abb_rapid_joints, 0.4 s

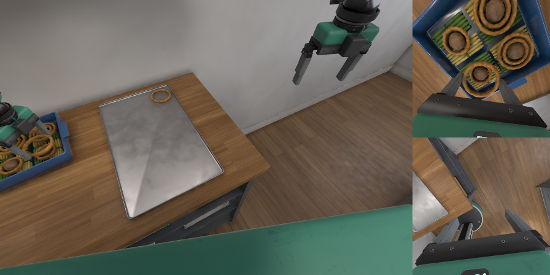R joints -21 132 24 114 125 -73 35, 489 -351 297, 0 0 -100, 0 -100 0, 110. L joints 89 72 -99 96 88 -80 95, 557 496 75, 0 0 -100, 95 -33 0, 85. Torso joints 654. Base. Camera 128 -10 577, 60 -8 -80, -14 -99 0
T_ROB_R: MoveAbsJ [-20.7,131.6,24.0,114.0,125.2,-73.2,35.2], vmax, fine, tool0;
T_ROB_R: g_MoveTo 110.0;
T_ROB_L: MoveAbsJ [88.8,72.2,-98.6,96.0,88.3,-80.0,94.9], vmax, fine, tool0;
T_ROB_L: g_MoveTo 84.8;
Set_torso [653.8];
Set_base [0.0,0.0,0.0];

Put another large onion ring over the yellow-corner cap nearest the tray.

T_ROB_L: MoveAbsJ [86.2,71.5,-99.2,95.1,87.5,-77.5,95.0], vmax, fine, tool0;
T_ROB_L: g_MoveTo 83.3;
